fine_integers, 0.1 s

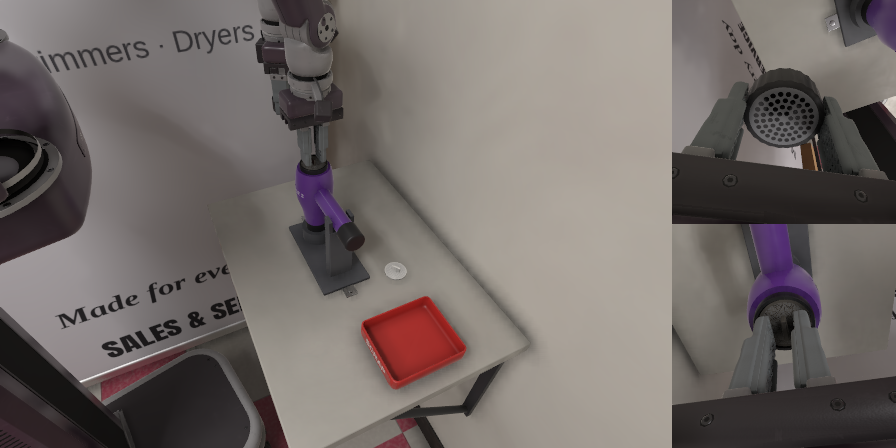R 474 -85 216, -1 -1 -100, -98 20 1, 18. L 514 64 248, -1 0 -100, -71 -70 1, 58. Base. Camera 149 -587 631, 43 57 -70, 80 -60 0
47388,-8478,21641,19776,-24249,-43,1800,51361,6395,24796,28925,-12106,-91,5785,0,0,0

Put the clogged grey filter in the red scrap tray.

47364,-8453,21346,19826,-24309,-39,0,51326,6389,24813,28933,-12109,-100,4792,-7,-1,0
